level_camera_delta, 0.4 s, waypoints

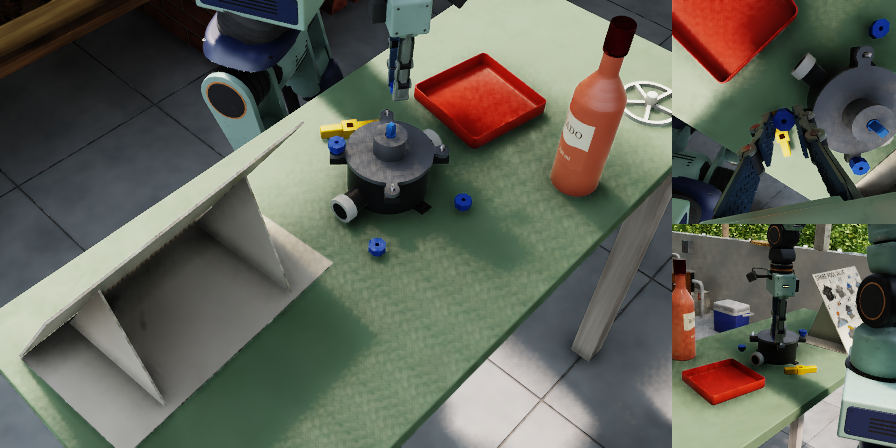R 99 869 1031, 0 100 -1, 18 -1 -98, 26. Camera 992, 0 77 64, 100 0 0

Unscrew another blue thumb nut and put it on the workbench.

R509506516500594499493
